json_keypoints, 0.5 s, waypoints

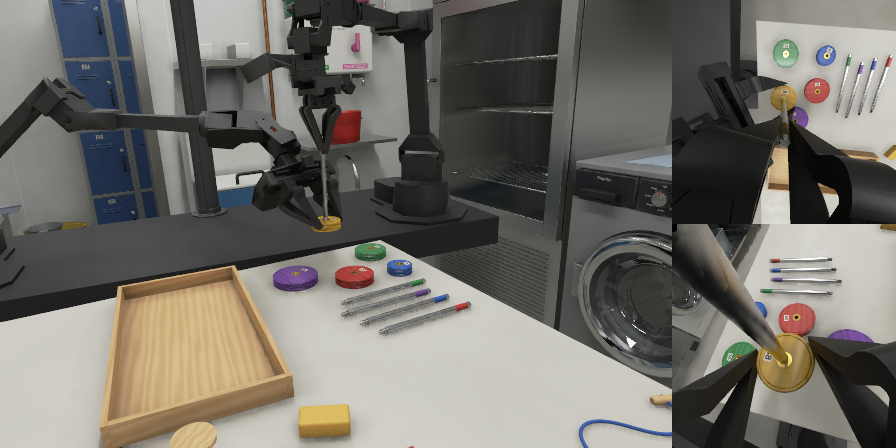R 312 145 79, 63 31 -71, 47 -88 3, 47. L 309 145 199, 2 0 -100, 99 -10 2, 7. Camera 1004 -85 294, -90 32 -29, 35 94 -5
{"right": {"points": [236.2, 107.9, 164.3, 296.4, 174.7, 78.2, 327.6, 115.9, 80.2]}, "left": {"points": [306.2, 145.0, 319.3, 322.1, 143.8, 199.6, 295.4, 146.5, 199.0]}}

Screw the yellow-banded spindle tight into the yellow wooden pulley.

{"right": {"points": [238.6, 107.2, 164.5, 300.4, 171.6, 78.6, 328.9, 116.9, 80.2]}, "left": {"points": [306.8, 144.4, 319.3, 314.6, 133.8, 199.5, 307.0, 154.8, 199.2]}}
